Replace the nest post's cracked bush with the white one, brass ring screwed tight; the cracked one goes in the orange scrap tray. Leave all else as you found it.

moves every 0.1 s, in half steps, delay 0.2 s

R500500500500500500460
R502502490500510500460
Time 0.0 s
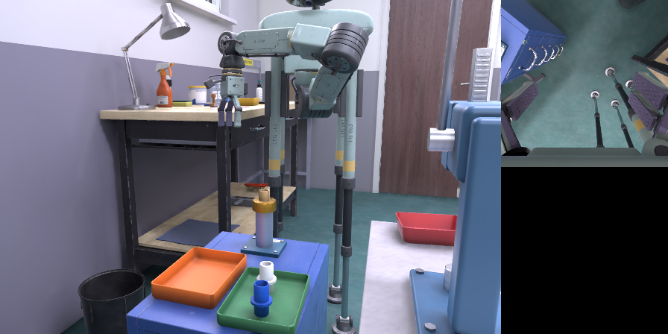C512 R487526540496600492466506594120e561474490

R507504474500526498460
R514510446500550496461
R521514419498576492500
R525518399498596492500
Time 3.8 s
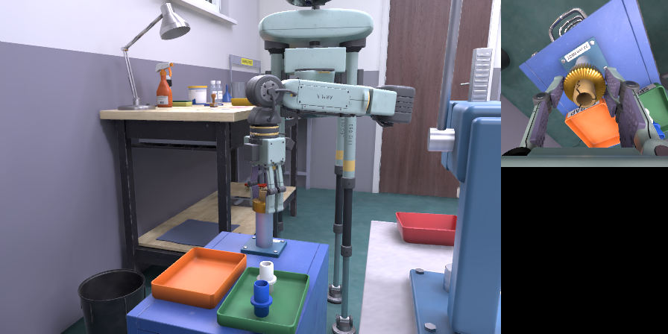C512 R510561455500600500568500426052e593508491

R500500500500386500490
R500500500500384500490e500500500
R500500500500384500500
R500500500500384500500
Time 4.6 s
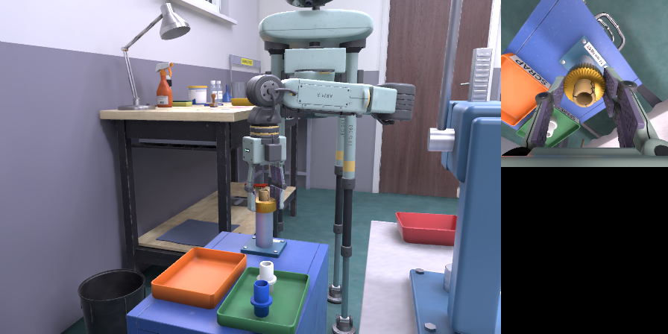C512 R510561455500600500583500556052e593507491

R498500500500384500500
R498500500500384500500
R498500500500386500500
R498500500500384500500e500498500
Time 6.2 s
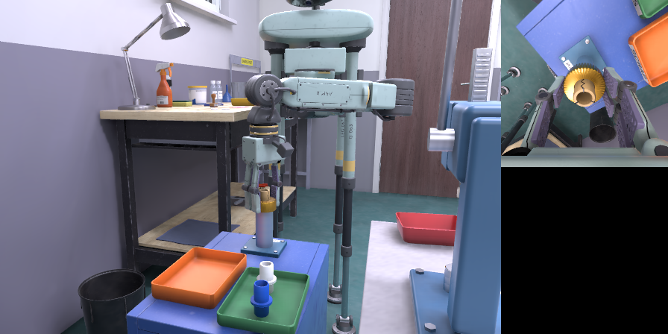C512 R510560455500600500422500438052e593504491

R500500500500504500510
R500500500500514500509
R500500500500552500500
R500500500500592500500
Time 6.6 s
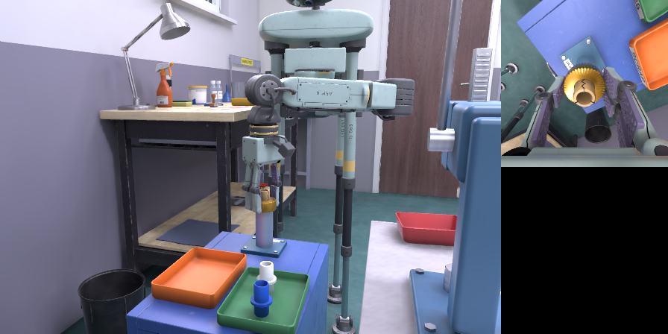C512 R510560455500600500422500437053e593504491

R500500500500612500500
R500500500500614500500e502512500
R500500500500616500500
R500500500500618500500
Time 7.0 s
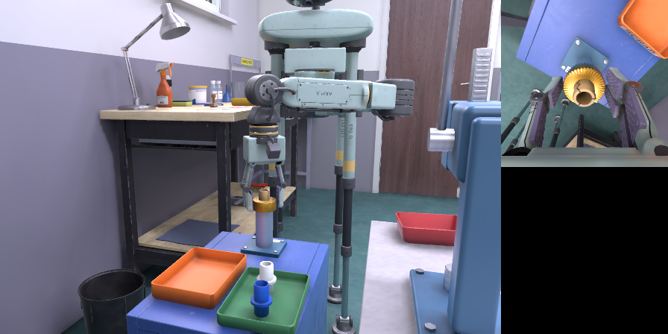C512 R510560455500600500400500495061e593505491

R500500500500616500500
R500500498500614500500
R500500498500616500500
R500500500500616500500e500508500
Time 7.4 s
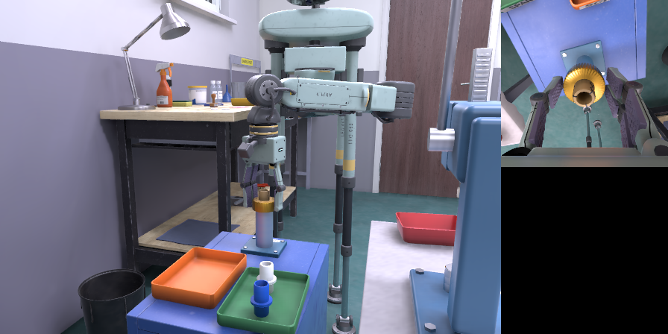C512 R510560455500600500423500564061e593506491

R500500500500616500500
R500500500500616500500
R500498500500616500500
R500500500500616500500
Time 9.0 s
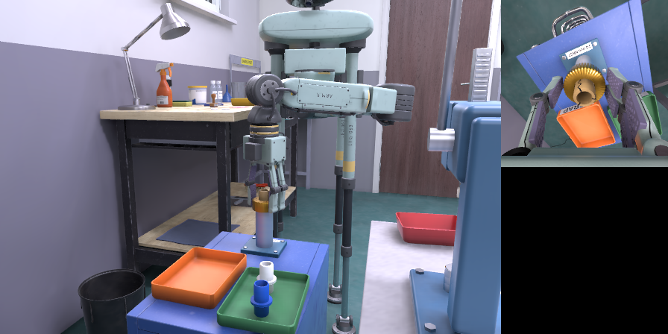C512 R510560455500600500572500430061e593507491

R500500500500498500460
R500500500500494500460e498508498
R500500500500482500460
R500502502500464500460
R500502500500430500490
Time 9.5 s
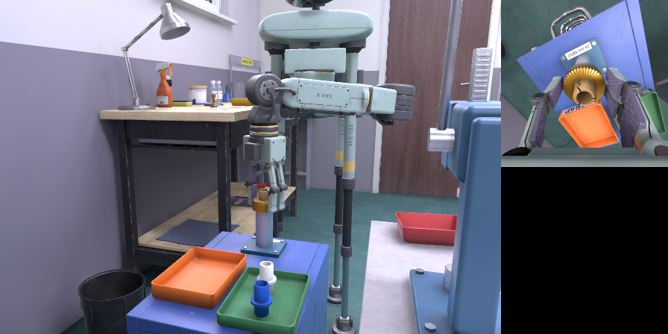C512 R510560455500600500572500430057e593508491

R500502500500402500490
R500502500500386500490
R500502500500384500500
R500502500500382500500
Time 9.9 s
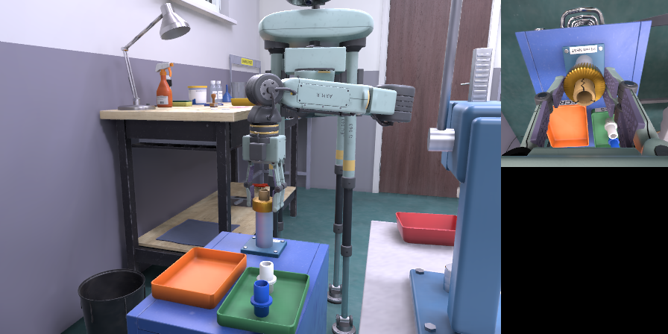C512 R510560455500600500598500479053e593507491

R500502500500382500500e500504500
R500502500500384500500
R500502500500384500500
R500502500500386500500
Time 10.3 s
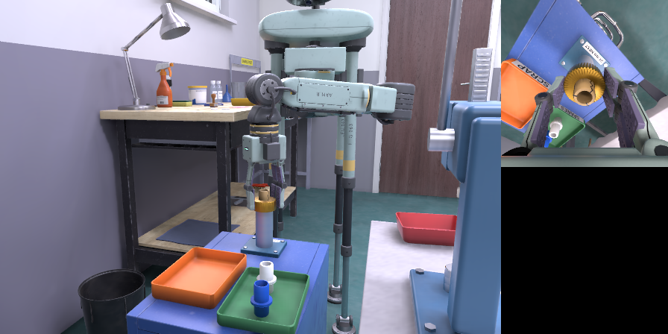C512 R510560455500600500587500550053e593507491

R500502500500386500500
R500502500500382500500
R498502500500384502500e500502500
R498502500500384502500
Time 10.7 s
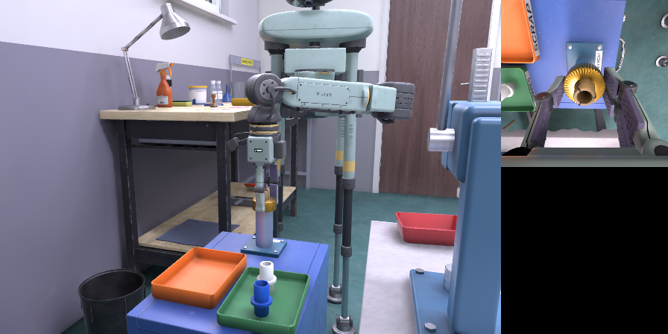C512 R510560455501600500522500598053e593506491

R498502500500386500500
R500502500500382500500
R500502500500382502500e500500500
R500502500500382500500
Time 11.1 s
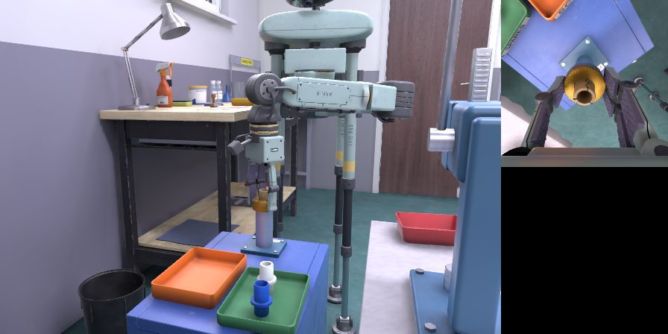C512 R510560455501600500443500582053e593505491

R498502500500384500500
R498502500498386500500e500500500
R500502500498382500500
R500502500500384500500
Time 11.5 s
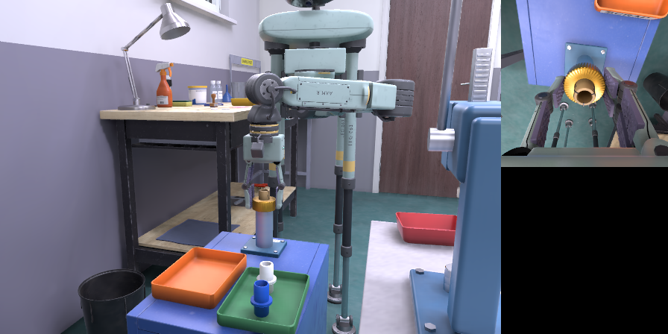C512 R510560455500600500401500512053e593505491

R500502500500392500500
R500502500500432500500
R500502500500474500500
hold
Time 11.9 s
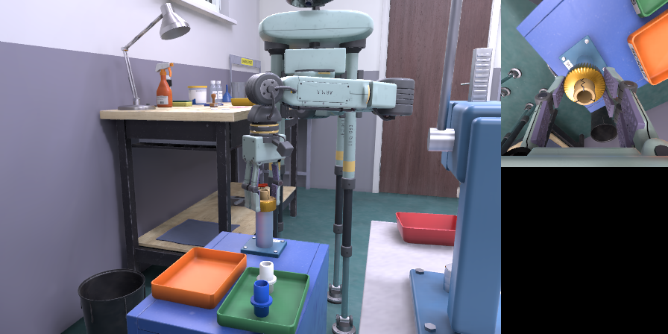C512 R510560455500600500424500435053e593504491

hold
R500502500500504500510
R500502500500514500508
R500502500500552500500
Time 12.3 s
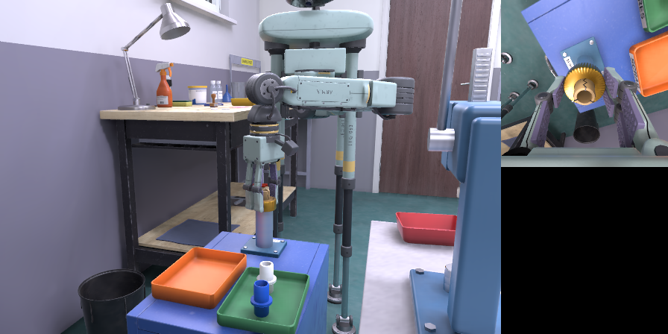C512 R510560455500600500432500426053e593503491

R500500500500592500500
R500500500498612500500e502510500
R500500500498614500500
R500500500500616500500
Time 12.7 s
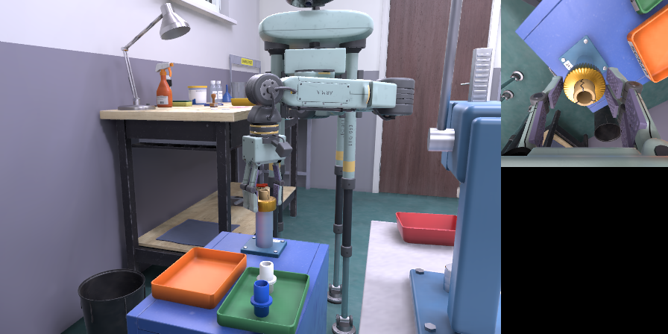C512 R510560455500600500411500454061e593504491

R500500500500618500500
R500500500500616500500
R500500500500616500500
R500500500500614500500e496512498
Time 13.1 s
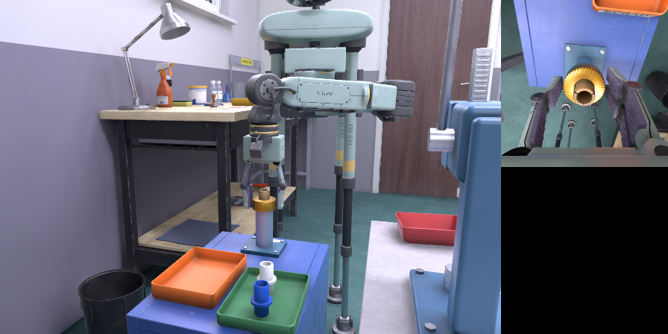C512 R510560455500600500406500535061e593505491

R500500500500616500500
R500500500500618500500
R500500498500616500500
R500500500500616500500
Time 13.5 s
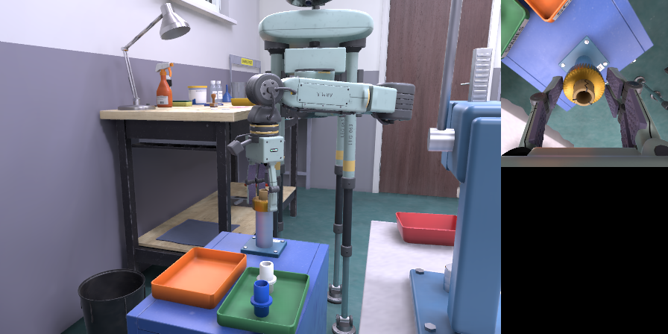C512 R510560455500600500463500593061e593507491

R500500500500614500500
R500500500498614500500
R500500500500614500500
R500500500500616500500e496508498
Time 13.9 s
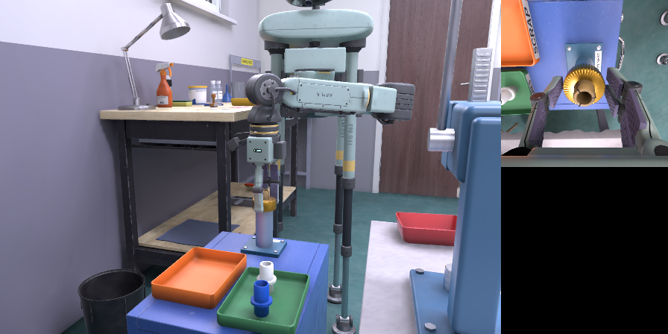C512 R510560455500600500545500590061e593507491

R500500500500618500500
R500500500500614500500
R500500500500614500500
R500500500500618500500
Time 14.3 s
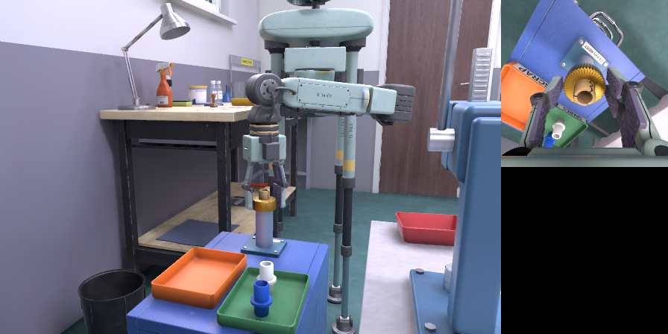C512 R510560455500600500598500518061e593508491

R500500500500610500500
R500500500500572500500
hold
hold
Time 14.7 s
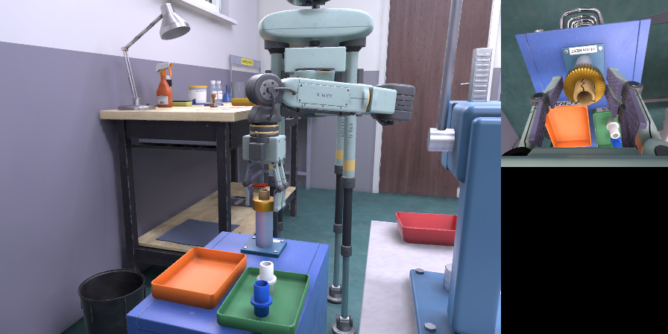C512 R510560455500600500586500449061e593507491

hold
R500500500500498500460
R500500500500494500460
R500500500500482500460e500506500
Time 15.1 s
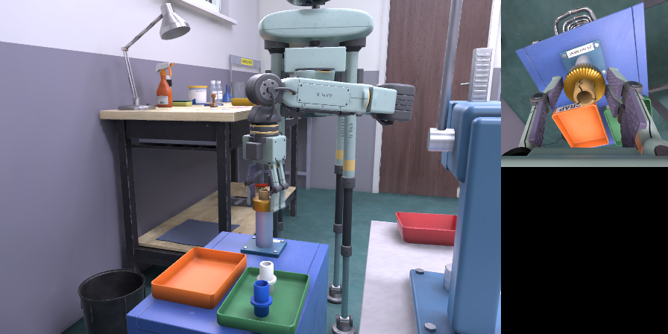C512 R510560455500600500579500439061e593507491

R500500500500464500460
R500500500500432500490
R500500500500402500490
R500500500500386500490
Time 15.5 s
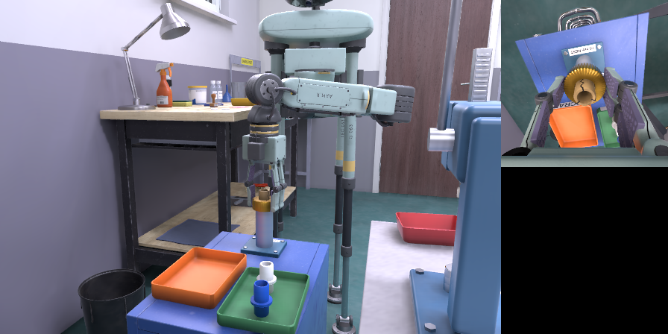C512 R510560455500600500589500455053e593508491

R500500500500384500500e500500500
R500500500500382500500
R500500500500384500500
R500500500500384500500
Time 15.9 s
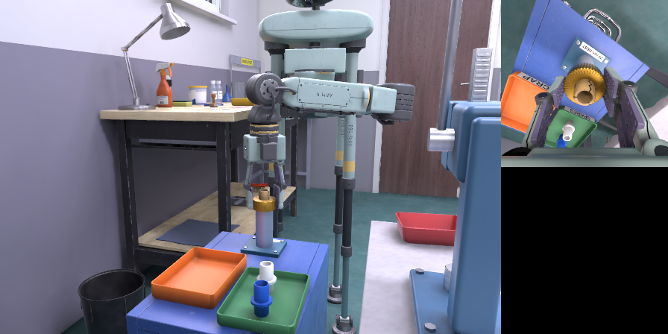C512 R510560455500600500594500533052e593507491

R500500500500384500500e500500500
R500500502500384500500
R500500502500382500500
R500500502500382500500
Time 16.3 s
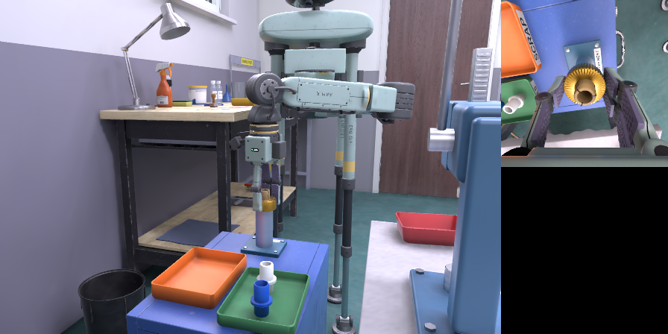C512 R510560455500600500539500592052e593506491

R500500502500384500500e500502500
R500500502500384500500
R500500502500386500500
R498500502500384500500
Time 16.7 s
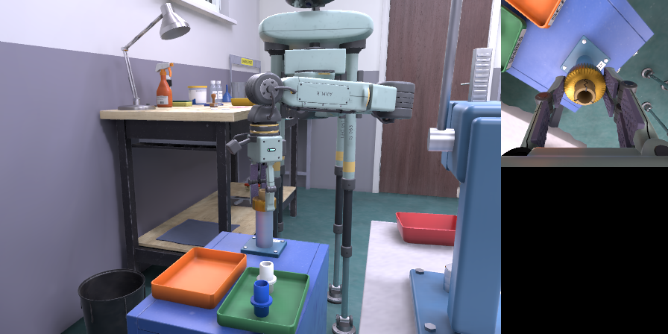C512 R510560455500600500457500591052e593506491

R498500500500384500500
R498500500500382500500e500498500
R498500500500382500500
R498500500500384500500
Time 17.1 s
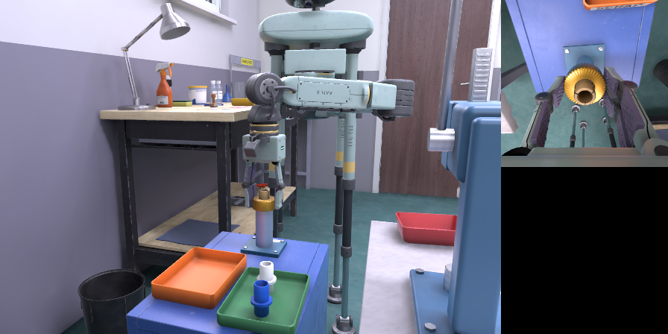C512 R510560455500600500404500529052e593505491

R498500500500384500500
R498500500500384500500e500498500
R500500500500392500500
R498500500500430500500
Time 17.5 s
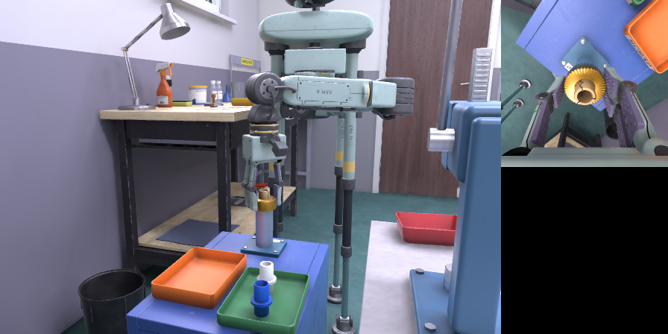C512 R510559455500600500414500449052e593504491

hold
hold
hold
R500500500500504500510
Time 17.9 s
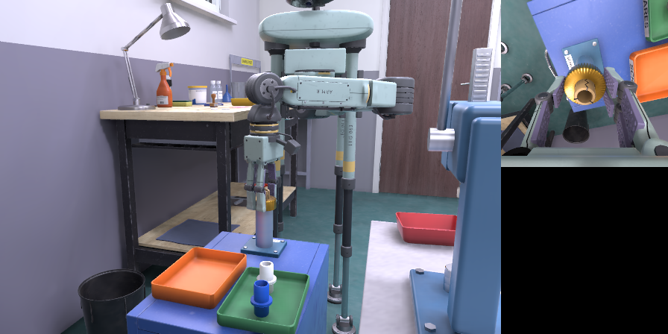C512 R510559455500600500442500418052e593503491

R500500500500514500509
R500500500500552500500
R500500500500590500500
R500500500500608500500
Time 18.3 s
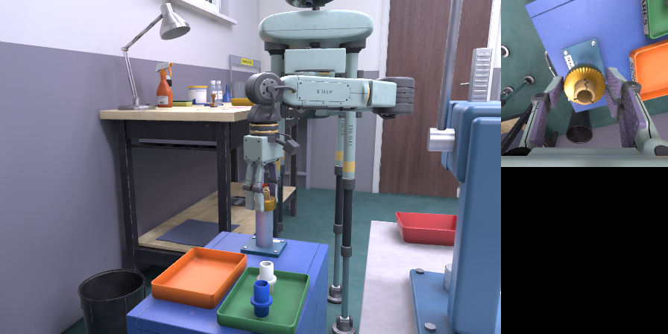C512 R510559455500600500436500423062e593503491

R500500500500612500500
R500500500500616500500
R500500500500614500500e502510500
R500500500500614500500
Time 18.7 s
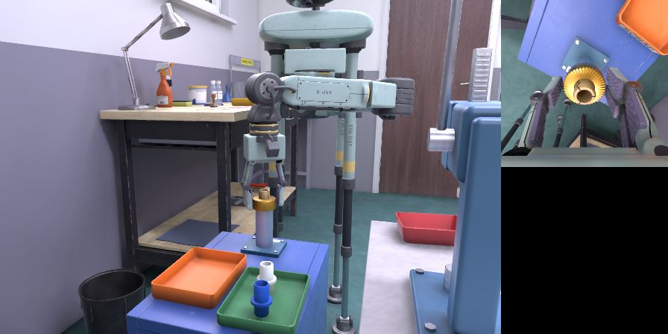C512 R510559455500600500400500500061e593504491

R500500498500616500500
R500502500500616500500
R500500500500612500500
R500500500500614500500
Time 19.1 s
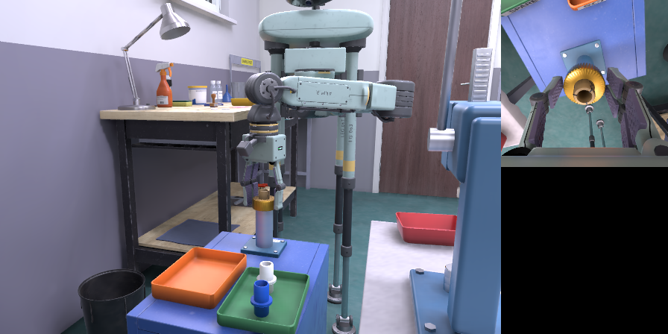C512 R510559455501600500425500566061e593505491

R500500500500612500500e500508500
R500500500500616500500
R500500500500616500500
R500498500500614500500
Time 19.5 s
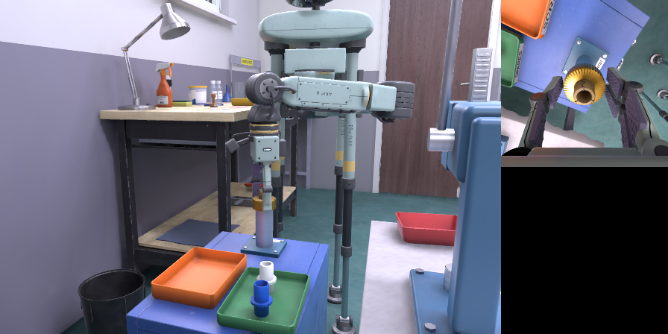C512 R510560455500600500497500600061e593506491

R500500500500612500500
R500500500500614500500
R500500500500614500500
R500500500500614500500
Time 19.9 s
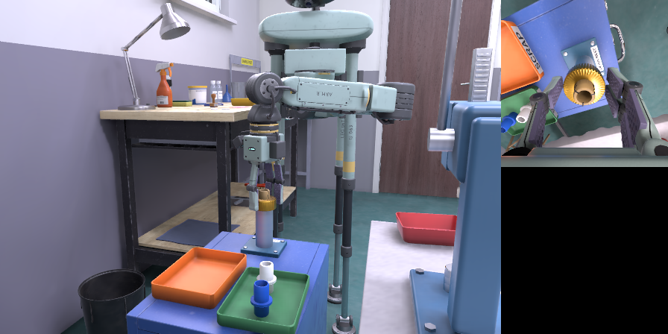C512 R510559455500600500572500569061e593507491

R500500500500614500500e496508498
R500500500500616500500
R500500500500616500500
R500502500500614500500
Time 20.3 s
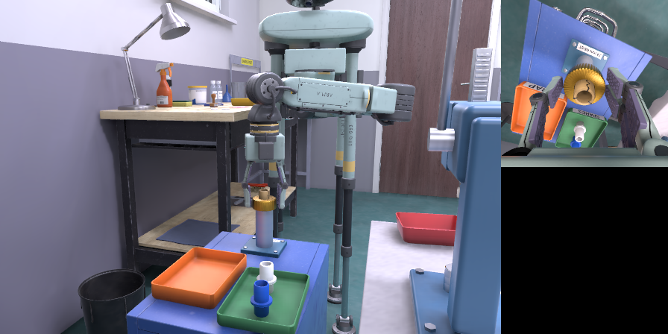C512 R510559455500600500600500495061e593507491

R500500500500604500500
R500500500500570500500
hold
hold
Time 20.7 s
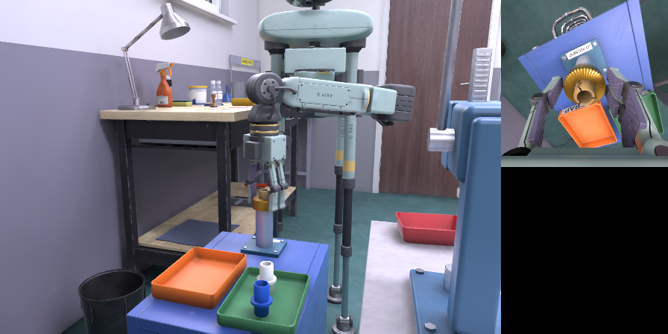C512 R510559455500600500568500427061e593508491

hold
R500500500498498500460
R500500500498494500460
R500500500500482500460
R500500500500464500460
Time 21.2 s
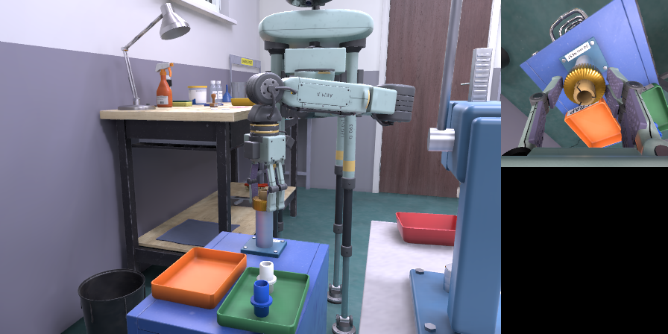C512 R510559455500600500565500424061e593508491

R500500500500430500490e496506498
R500500500502402500490
R500500500502388500490
R500500500500384500500
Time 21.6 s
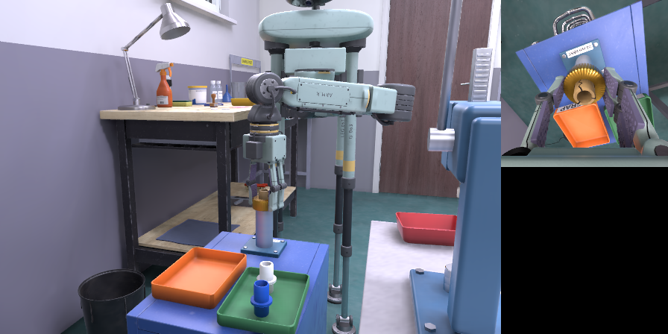C512 R510559455500600499583499444052e593508491

R500500500500386500500
R500500500500384500500
R500500500500386502500
R500500500500386502500
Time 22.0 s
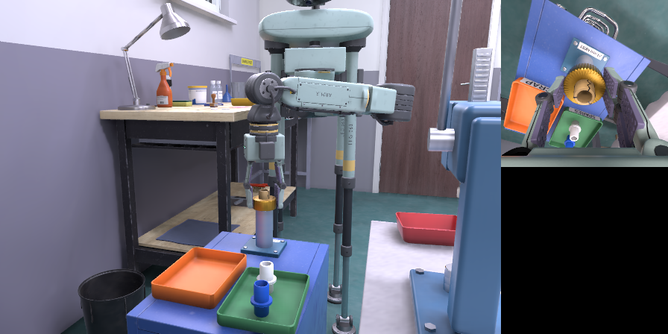C512 R510559455501600500597500523052e592507491

R500500500500386502500e500504500
R500500500500384502500
R500500500500384502500
R500500500500384500500
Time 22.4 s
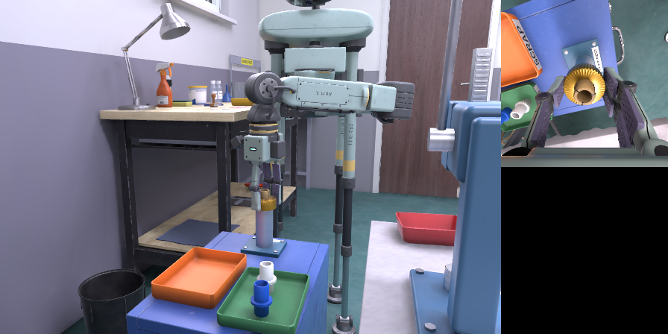C512 R510559455501600500549500587052e592506491

R500500500498386500500
R500500500498386500500e500500500
R500500500498384500500
R500500500498384500500
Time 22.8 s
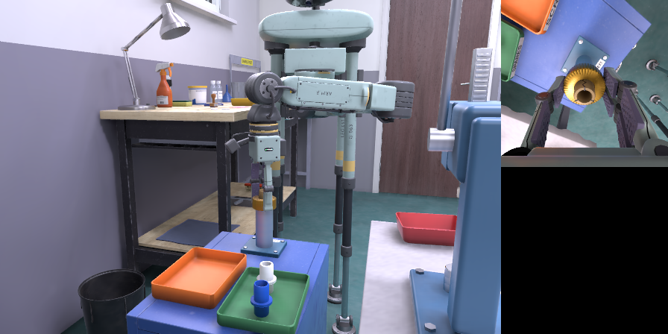C512 R510559455500600500469500595052e592505491

R500500500498384500500
R500500500498384500500
R500500500498386500500e500500500
R500500500498384500500
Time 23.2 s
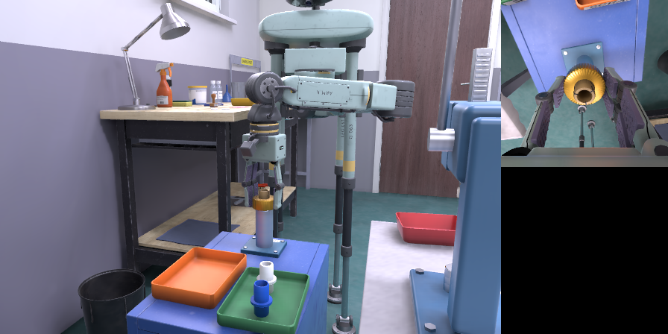C512 R510559455500600500408500540052e593505491

R500500500500384500500
R500500500500384500500
R500500500500382500500
R500498500500382500500
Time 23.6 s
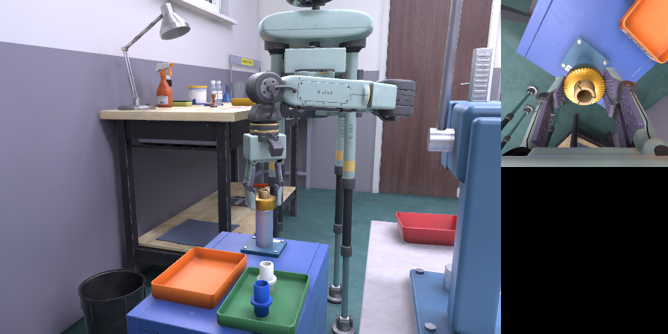C512 R510559455500600500413500451052e593504491

R500496500500384500500e500496500
R500492500500392500500
R500494500500432500500
R500498500500470500500
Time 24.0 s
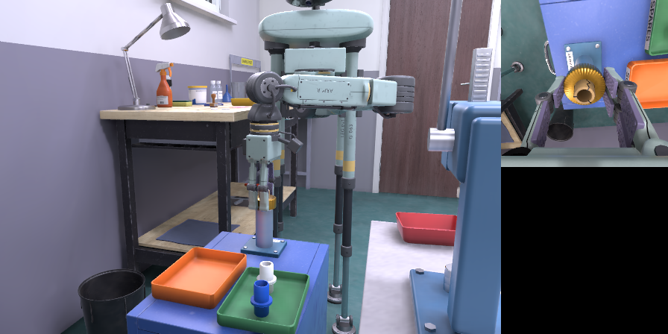C512 R510559455500600500469500405052e593503491

hold
hold
R500482500500504500500
R502464500500506500500
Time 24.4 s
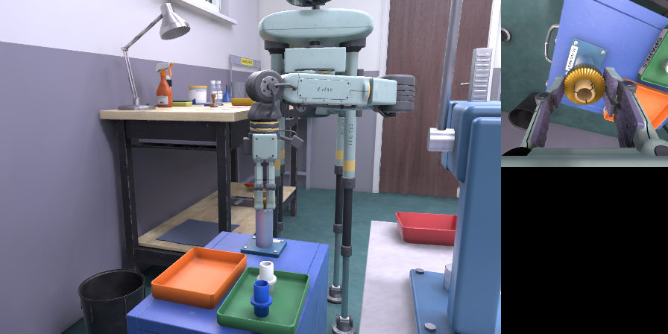C512 R510558455500600500499500400052e593502491

R510438496500510500500
R526428491500516498500
R559450480500520500500
R587490471500522500500
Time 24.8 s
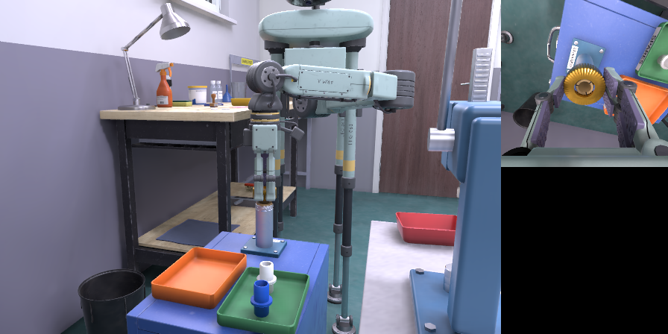C512 R511551455500600500495500400052e593499492

R589534469502522500500
R569568476500520500500e541546519
R539594485500516498500
R516606495500512498500
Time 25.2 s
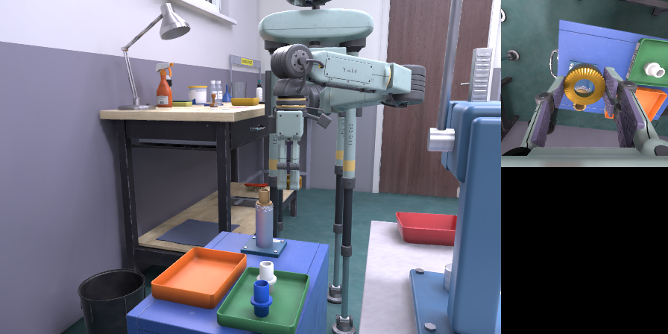C512 R528550449500600500478500402052e604501498

R502610500498510500500
R500606502498508500500
R500584500500506500500
R500560500500504500500
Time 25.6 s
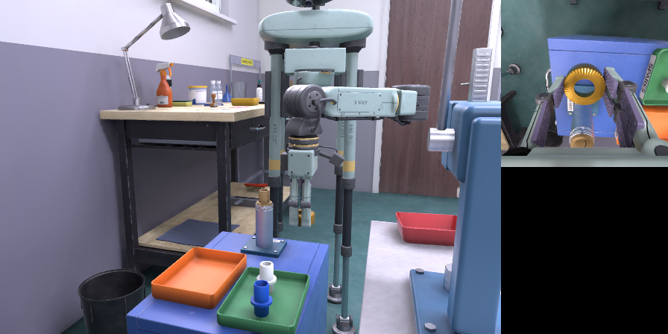C512 R531569448500600500470500404052e606509498

R500538500
R500524500
R500512500
hold
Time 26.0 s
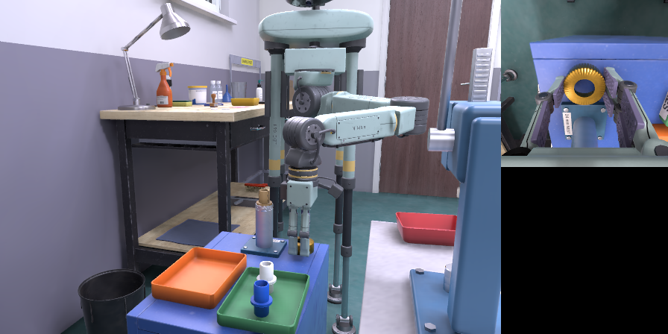C512 R531583448500600500467500405052e606516498

hold
R500502500500500500511
hold
hold
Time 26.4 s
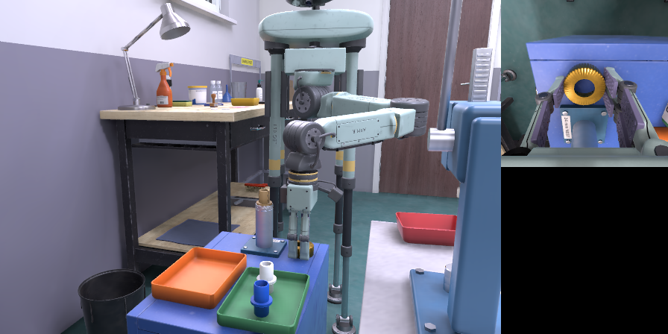C512 R531585448500600500467500405052e606517499

hold
hold
hold
R500492500
R500478500
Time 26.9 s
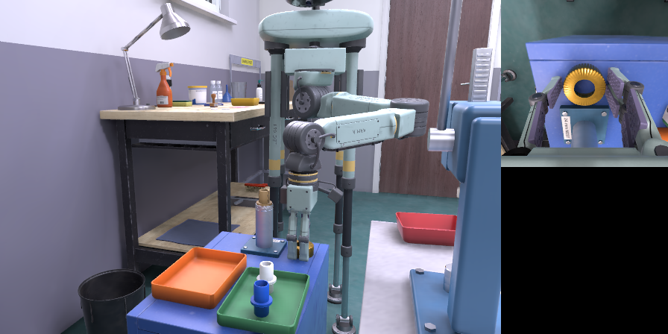C512 R531585448500600500467500405063e606517499

R500452500496512502500
R500426500492532504500
R498406498484558503500e522458513
R498398498476580501500e529458521
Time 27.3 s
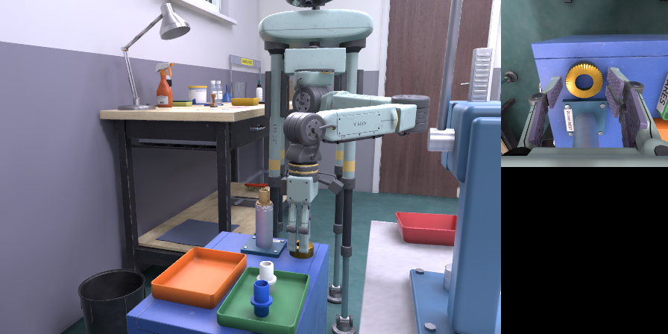C512 R531578448499600498462498408063e606514499

R496396502470592497500
R488398508468598493500
R471416519466598489500
R453436534464596485500
